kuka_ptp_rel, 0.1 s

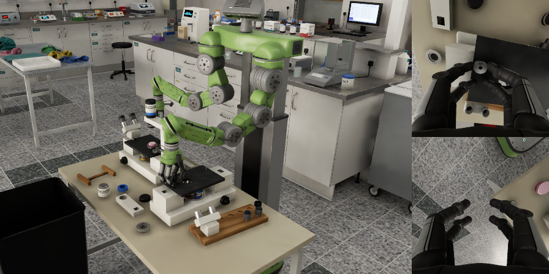R joints 75 -26 78 54 130 134 0, 179 -568 97, 0 0 -100, 58 81 0, 35, tips 18 -26 146, 18 25 147, -18 25 147, -18 -26 147. L joints -4 14 43 59 111 158 124, 570 162 154, 0 0 -100, -99 -16 0, 19, tips 19 17 146, 18 -18 146, -18 -14 145, -18 14 145. Torso joints 661. Base. Camera 1373 1384 976, -57 -72 -39, -79 62 2

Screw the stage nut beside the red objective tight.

R: GRIP(35.1)
L: PTP_REL {A1 -0.03, A2 0.27, A3 1.13, A4 -2.23, A5 2.19, A6 -2.28, A7 -10.45}
L: GRIP(3.3)
L: SET_thumb({thumb_x 0.0, thumb_y -1.7, thumb_z -0.6})
L: SET_index({index_x 0.0, index_y 2.2, index_z -1.3})
L: SET_middle({middle_x 0.0, middle_y 1.9, middle_z -1.2})
L: SET_ring({ring_x 0.0, ring_y -1.9, ring_z -1.2})
